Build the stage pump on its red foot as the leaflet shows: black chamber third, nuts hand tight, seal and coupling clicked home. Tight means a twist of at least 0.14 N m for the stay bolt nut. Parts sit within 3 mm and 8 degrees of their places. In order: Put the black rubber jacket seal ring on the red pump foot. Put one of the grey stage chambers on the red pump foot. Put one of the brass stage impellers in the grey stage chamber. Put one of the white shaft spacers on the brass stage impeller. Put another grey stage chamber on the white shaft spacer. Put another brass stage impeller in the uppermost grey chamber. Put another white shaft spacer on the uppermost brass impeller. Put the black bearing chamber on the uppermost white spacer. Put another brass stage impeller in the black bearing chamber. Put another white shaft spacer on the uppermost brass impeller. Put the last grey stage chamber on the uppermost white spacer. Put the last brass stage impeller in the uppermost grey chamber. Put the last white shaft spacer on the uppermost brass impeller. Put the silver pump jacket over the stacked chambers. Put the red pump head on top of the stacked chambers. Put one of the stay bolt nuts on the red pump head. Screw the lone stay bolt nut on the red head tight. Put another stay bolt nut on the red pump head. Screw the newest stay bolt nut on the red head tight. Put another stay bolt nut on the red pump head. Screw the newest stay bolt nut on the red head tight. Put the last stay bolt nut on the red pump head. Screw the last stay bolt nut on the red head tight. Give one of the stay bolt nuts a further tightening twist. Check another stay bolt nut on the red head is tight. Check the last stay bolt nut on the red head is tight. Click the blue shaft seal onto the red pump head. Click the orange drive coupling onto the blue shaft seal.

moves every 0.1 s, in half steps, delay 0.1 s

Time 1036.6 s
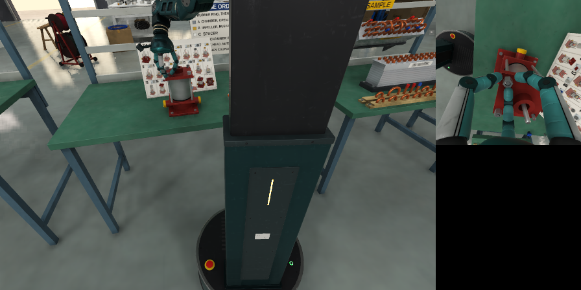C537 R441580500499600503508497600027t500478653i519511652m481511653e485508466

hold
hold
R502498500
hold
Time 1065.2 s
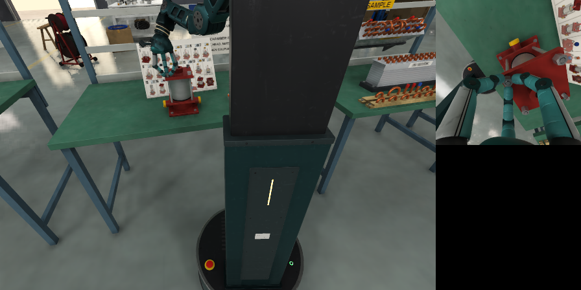C537 R442581500501600503569497572018t500483652i514508651m485509652e494523458

Ri504502501m497502501
R502500498
hold
hold
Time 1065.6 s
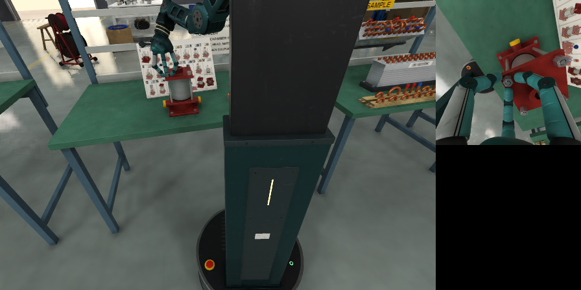C537 R442581500501600503568497573027t500478653i518511652m481511652e494522458

hold
hold
hold
R500502500
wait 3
Rt500505500i496498500m504497500
hold
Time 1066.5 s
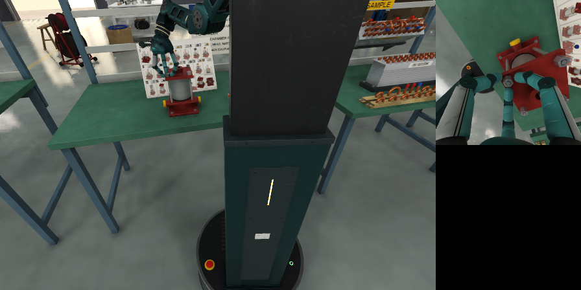C537 R442581500501600503568497573027t500478653i519511652m481511653e494523458

Rt500505500i496498500m505497500
Rt500505500i496498500m505497500
Rt500505500i496498500m505497500
Rt500501500i496498500m501500500
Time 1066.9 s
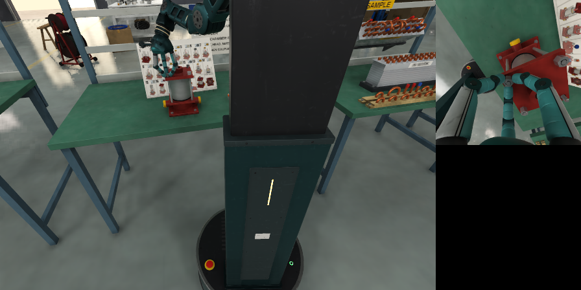C537 R442581500501600503568497573015t500484653i514508652m486508653e494523458

Rt500504498i496498498m506497497
Rt500512494i487492492m515491491
Rt500516492i483490489m519489488
hold
R500498500500518500500t500514493
